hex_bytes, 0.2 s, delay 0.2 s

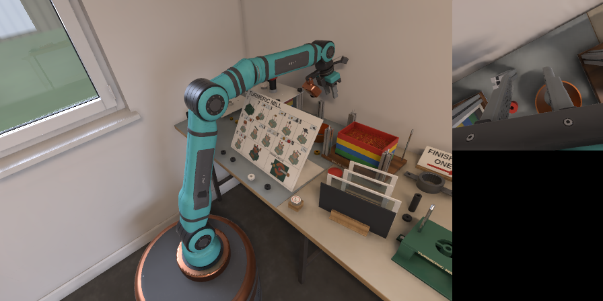R 410 562 1077, 32 94 12, 37 0 -93, 41. Base. Camera 754, -9 60 79, 99 15 0

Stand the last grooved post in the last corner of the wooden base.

7D2790868800800800A0C800800800
